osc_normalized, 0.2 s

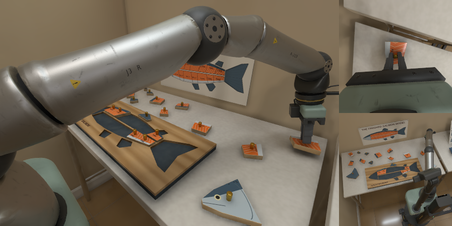R 727 -289 871, 7 -18 -98, -93 -37 0, 12. Base. Camera 108 -300 1172, 64 64 -42, 70 -71 -2

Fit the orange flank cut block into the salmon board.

[-0.048, 0.076, 0.178, 0.000, -0.002, 0.108, 1.00, 0.000, 0.000, 0.000]
